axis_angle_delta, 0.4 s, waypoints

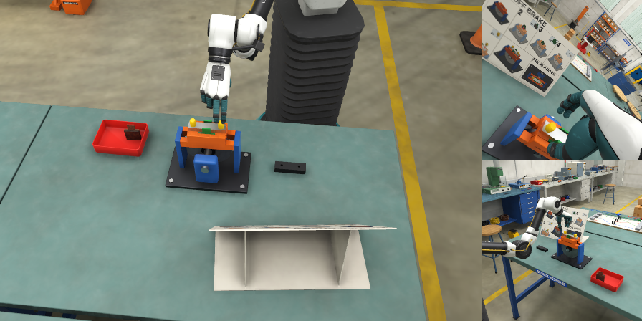R 609 -472 1106, 6 -5 -100, 97 -25 8, 52, tips 15 14 125, 24 80 125, 7 81 125, -10 41 59, -22 40 53. Base. Camera 1425 -547 1946, -60 10 -79, 15 99 0

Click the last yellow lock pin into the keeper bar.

position: -4.4 1.0 3.3; rotation: 0.35 0.94 -0.02 0.6; gripper: 6.0; thumb: 0.0 -0.5 0.0; index: 0.0 0.4 0.0; middle: 0.0 0.5 0.0; ring: 0.0 -0.1 0.5; little: 0.0 -0.1 0.5
base: 0.0 0.0 0.0
